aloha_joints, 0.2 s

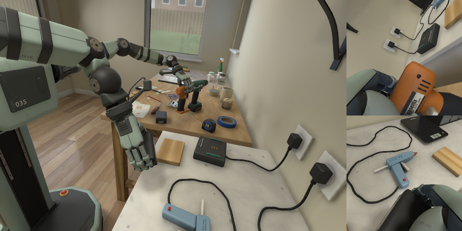R joints 128 15 61 94 67 -6 66, 574 -69 126, 29 52 -80, 41 -83 -38, 81, tips 12 -6 103, 18 95 99, 3 95 102, -10 97 97. L joints 125 51 2 49 -42 -49 -58, 605 473 129, 32 -9 -94, -66 69 -30, 33, tips 15 -21 104, 17 -68 107, 3 -65 105, -11 -66 102. Torso joints 658. Camera 691 -425 416, -14 89 -44, 97 20 10
[2.183, 0.886, 0.038, 0.848, -0.740, -0.858, -1.016, 0.41, 0.015, -0.021, 0.104, 0.017, -0.068, 0.107, 0.003, -0.065, 0.105, -0.011, -0.066, 0.102, 2.232, 0.255, 1.060, 1.642, 1.171, -0.096, 1.145, 1.00, 0.012, -0.006, 0.103, 0.018, 0.095, 0.099, 0.003, 0.095, 0.102, -0.010, 0.097, 0.097, 0.658]

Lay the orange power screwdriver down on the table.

[2.164, 0.895, 0.013, 0.874, -0.754, -0.816, -1.042, 0.22, 0.017, -0.054, 0.089, 0.017, -0.057, 0.107, 0.003, -0.051, 0.101, -0.011, -0.067, 0.102, 2.244, 0.059, 0.940, 1.449, 1.225, -0.248, 1.106, 0.91, 0.013, 0.025, 0.104, 0.017, 0.080, 0.103, 0.004, 0.083, 0.104, -0.011, 0.094, 0.098, 0.657]
